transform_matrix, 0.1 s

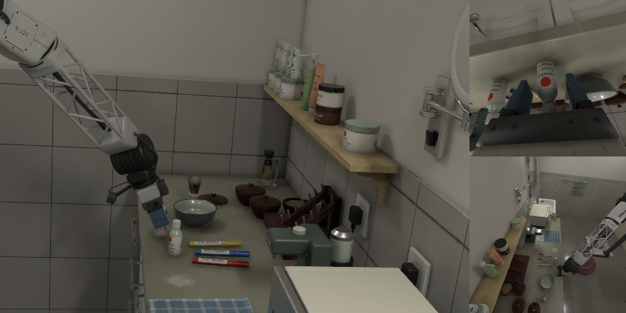R 677 581 53, 42 0 -91, 0 100 0, 60. Camera 546 -1101 713, 18 95 -27, 98 -16 9
matrix: -0.906 0.001 0.423 0.677 0.002 1.000 0.001 0.581 -0.423 0.002 -0.906 0.053; gripper: 0.060

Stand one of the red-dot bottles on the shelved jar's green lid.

matrix: -0.906 0.001 0.423 0.678 0.002 1.000 0.002 0.581 -0.423 0.002 -0.906 0.051; gripper: 0.025
